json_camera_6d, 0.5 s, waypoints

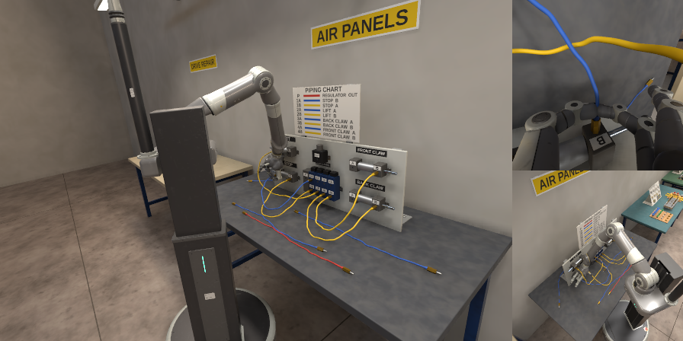R 98 45 1734, -11 75 65, -57 -59 57, 0, tips 0 -11 157, 30 95 177, 0 7 159, -30 94 176. Base. Camera 701, -10 -95 -31
{"arm": {"position": [0.098, 0.045, 1.734], "rotation": [-0.811, 0.311, -0.496, -0.574, -0.585, 0.572], "gripper": 0.000, "thumb": [0.000, -0.011, 0.157], "index": [0.030, 0.095, 0.177], "middle": [0.000, 0.007, 0.159], "ring": [-0.030, 0.094, 0.176]}, "base": [0.000, 0.000, 0.000]}

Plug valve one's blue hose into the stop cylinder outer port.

{"arm": {"position": [0.097, 0.044, 1.734], "rotation": [-0.809, 0.317, -0.495, -0.578, -0.582, 0.572], "gripper": 0.020, "thumb": [0.000, -0.025, 0.158], "index": [0.030, 0.120, 0.161], "middle": [0.000, 0.023, 0.160], "ring": [-0.030, 0.120, 0.160]}, "base": [0.000, 0.000, 0.000]}
